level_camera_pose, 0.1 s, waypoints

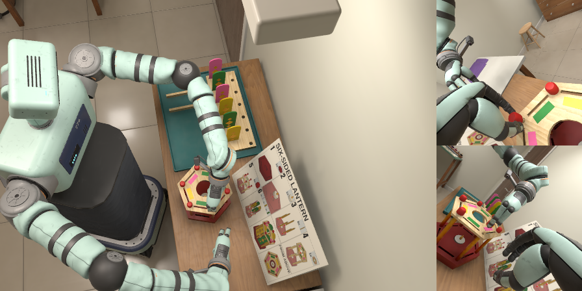R 30 1240 203, 5 95 32, 29 -32 90, 25, tips 13 21 104, 18 58 105, 3 59 105. L 0 1252 323, 0 100 1, 15 -1 99, 6, tips 13 -26 105, 13 -52 105, 5 -37 58. Base. Camera 1439, 1 92 39, 100 -2 0
R508810301505595532529468590025t500500500i500500500m500500500 L500813331500600501515499599006t500500500i500500500m500500500 B500500500

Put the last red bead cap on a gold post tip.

L500815328501600500514500599000t500494498i501506498 B500501500
